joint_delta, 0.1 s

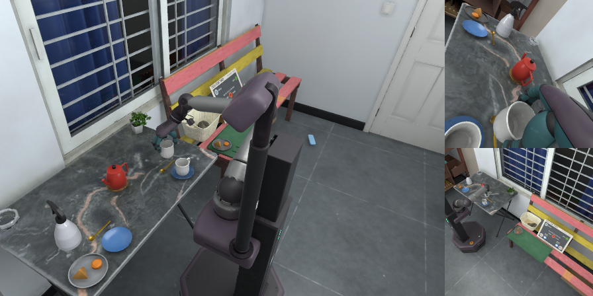R joints 89 53 90 101 -24 61 -56, 457 -115 880, -1 -1 -100, 54 84 -1, 59, tips 15 9 125, 23 82 125, 6 83 125, -10 42 56, -22 41 51. Torso joints 501. Base. Camera -242 782 1771, 33 -71 -62, -88 -46 7

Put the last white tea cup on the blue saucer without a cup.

R460418492583513350648485t501515499i499493500m500492499r500502499l500500499 B500500500
